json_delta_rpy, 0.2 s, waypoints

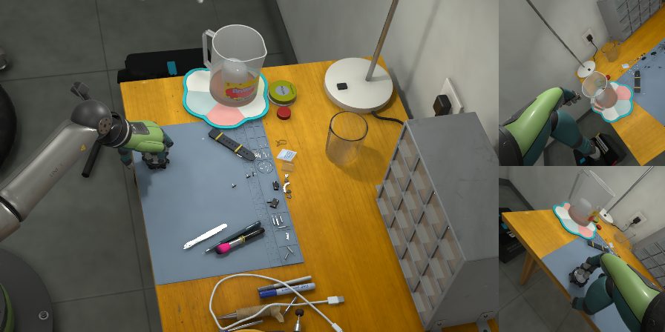R 521 27 769, 1 0 -100, 89 46 1, 44, tips 15 18 124, 24 77 125, 6 77 125, -10 40 66, -22 39 60. L 575 279 981, 0 0 -100, -100 -3 0, 96, tips 15 12 123, 21 -106 124, 4 -106 125, -13 -107 122, -28 -104 102. Camera 565 -1006 2131, 10 59 -80, 99 -5 9

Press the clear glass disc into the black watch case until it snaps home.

{"right": {"position": {"x": -4.7, "y": -0.2, "z": -6.0}, "rotation": {"roll": -0.5, "pitch": 0.8, "yaw": 0.1}, "thumb": {"thumb_x": 0.1, "thumb_y": -0.3, "thumb_z": 0.0}, "index": {"index_x": 0.8, "index_y": -0.8, "index_z": -0.4}, "middle": {"middle_x": 0.1, "middle_y": -0.2, "middle_z": -0.3}, "ring": {"ring_x": 0.2, "ring_y": 0.1, "ring_z": -0.6}, "little": {"little_x": 0.5, "little_y": -0.1, "little_z": -0.7}}, "left": {"position": {"x": 0.2, "y": 0.1, "z": -0.3}}}
